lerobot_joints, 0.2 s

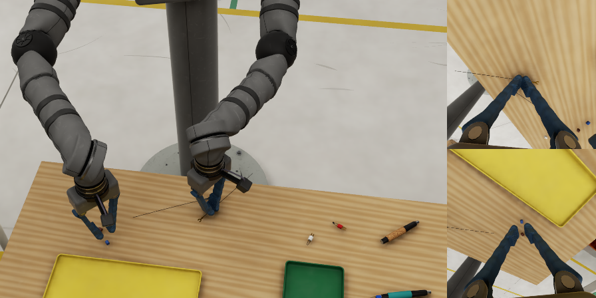R joints 74 28 -72 54 -142 109 -39, 683 -279 54, 0 0 -100, 47 -88 0, 14. L joints 62 -8 -49 47 81 -121 -60, 633 -30 15, -1 0 -100, 62 -78 0, 0. Camera 1490 -120 1253, -64 9 -77, 14 99 0
{"right_j1.pos": 74.2, "right_j2.pos": 28.0, "right_j3.pos": -72.4, "right_j4.pos": 54.3, "right_j5.pos": -142.4, "right_j6.pos": 109.3, "right_j7.pos": -38.9, "right_grip.pos": 11, "left_j1.pos": 61.7, "left_j2.pos": -7.8, "left_j3.pos": -48.8, "left_j4.pos": 46.5, "left_j5.pos": 80.6, "left_j6.pos": -121.1, "left_j7.pos": -59.9, "left_grip.pos": 0}

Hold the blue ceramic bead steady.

{"right_j1.pos": 74.2, "right_j2.pos": 28.0, "right_j3.pos": -72.4, "right_j4.pos": 54.3, "right_j5.pos": -142.4, "right_j6.pos": 109.3, "right_j7.pos": -38.9, "right_grip.pos": 11, "left_j1.pos": 61.6, "left_j2.pos": -7.7, "left_j3.pos": -48.9, "left_j4.pos": 46.7, "left_j5.pos": 80.5, "left_j6.pos": -120.9, "left_j7.pos": -60.1, "left_grip.pos": 0}
